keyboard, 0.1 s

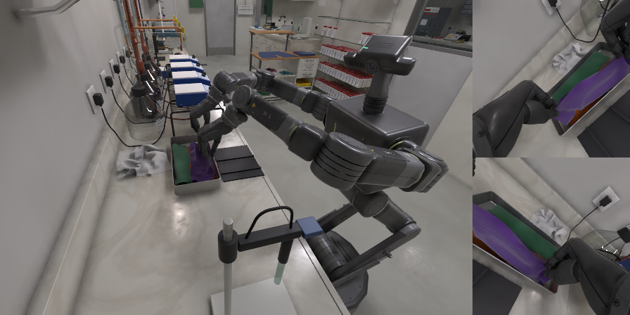R -138 456 833, -3 100 -1, -95 -3 -30, 0, tips 14 37 125, 21 51 126, 4 48 126, -13 47 122, -28 49 110. L -78 425 628, -6 100 0, 100 6 6, 0, tips 17 -41 126, 21 -54 127, 4 -49 126, -13 -48 122, -28 -49 110. Base. Camera 547, 1 57 82, 100 -2 0

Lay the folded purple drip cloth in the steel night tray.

R> d5 f3 w2 L> d6 f4 w1
